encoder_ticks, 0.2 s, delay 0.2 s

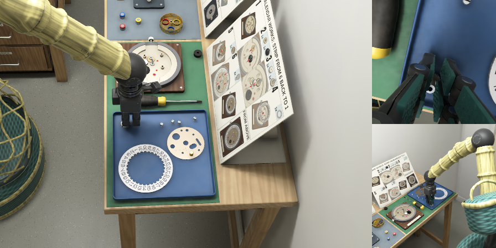R joints 158 25 -11 116 -29 -39 11, 609 -451 38, 0 1 -100, -16 -99 -1, 11. Torso joints 556. Camera 477 -1299 1396, 18 50 -85, 97 -23 7
3844,2332,1918,3372,1722,1599,2174,11,556

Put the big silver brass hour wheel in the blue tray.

3838,2328,1918,3373,1721,1603,2177,26,556
